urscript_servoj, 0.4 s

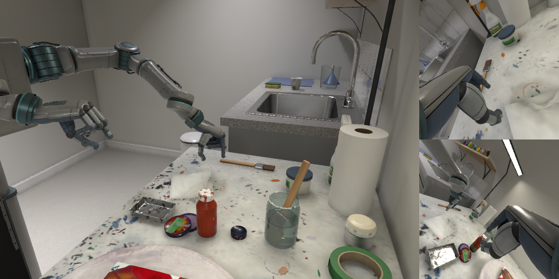R joints 136 30 47 140 -4 48 -70, 423 81 250, 36 35 -86, 61 61 51, 9, tips 15 28 122, 15 67 123, 6 37 87, -9 32 78, -19 32 71. L joints 104 80 55 105 27 71 -113, 528 447 77, 0 0 -100, -72 -69 0, 34, tips 15 -10 122, 16 -81 123, 7 -36 86, -9 -31 78, -18 -32 70. Torso joints 838. Camera 916 -322 476, -43 82 -37, 89 46 -2
servoj([2.3661, 0.5151, 0.8215, 2.4406, -0.0749, 0.8297, -1.2290]) # right
rq_move(232) # right
set_thumb([0.015, 0.028, 0.122]) # right
set_index([0.015, 0.067, 0.123]) # right
set_middle([0.006, 0.037, 0.087]) # right
set_ring([-0.009, 0.032, 0.078]) # right
set_little([-0.019, 0.032, 0.071]) # right
servoj([1.8118, 1.4032, 0.9624, 1.8311, 0.4754, 1.2348, -1.9801]) # left
rq_move(163) # left
set_thumb([0.015, -0.010, 0.122]) # left
set_index([0.016, -0.081, 0.123]) # left
set_middle([0.007, -0.036, 0.086]) # left
set_ring([-0.009, -0.031, 0.078]) # left
set_little([-0.018, -0.032, 0.070]) # left
set_torso([0.838])

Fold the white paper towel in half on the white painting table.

servoj([2.3628, 0.5153, 0.8212, 2.4401, -0.0788, 0.8307, -1.2285]) # right
rq_move(230) # right
set_middle([0.006, 0.036, 0.087]) # right
set_ring([-0.009, 0.031, 0.078]) # right
set_little([-0.018, 0.032, 0.071]) # right
servoj([1.7249, 1.1892, 1.0302, 1.7536, 0.4272, 1.6170, -1.6784]) # left
rq_move(164) # left
set_thumb([0.015, -0.012, 0.122]) # left
set_index([0.015, -0.083, 0.123]) # left
set_middle([0.007, -0.037, 0.087]) # left
set_ring([-0.009, -0.031, 0.077]) # left
